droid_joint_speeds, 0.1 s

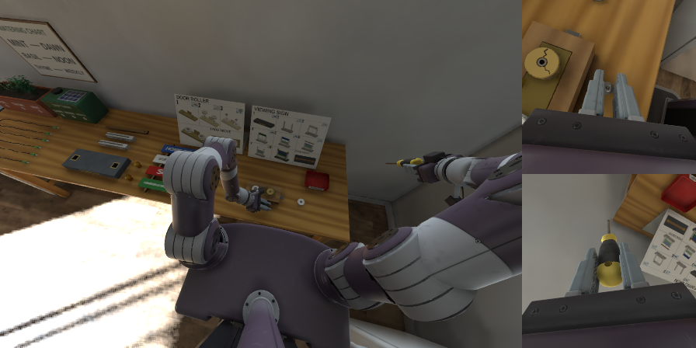R joints 46 1 27 105 61 31 -129, 434 -426 391, 64 -1 -77, -42 83 -36, 31. L joints 3 41 71 76 106 46 -11, 325 44 37, 13 -69 -71, -98 -18 0, 17. Torso joints 779. Base. Camera 9 13 879, 51 11 -86, 20 -98 0

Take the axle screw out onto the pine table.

[0.00, 0.00, 0.00, 0.00, 0.00, 0.00, 0.00, 0.77, 0.01, 0.14, -0.01, -0.12, 0.00, 0.00, -0.02, 0.84, 0.000, 0.000, 0.000, 0.00]
